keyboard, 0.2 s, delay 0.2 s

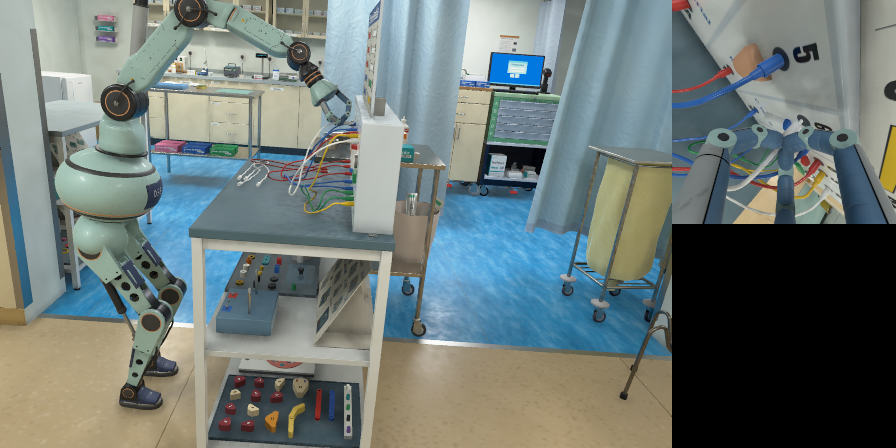R 40 226 1632, 62 76 -21, 37 -52 -77, 1, tips 0 -9 133, 5 3 129, -8 7 134. Base. Camera 1336, 2 33 94, 100 -7 0

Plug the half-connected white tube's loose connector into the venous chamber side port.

> d1 f3 s4 x1
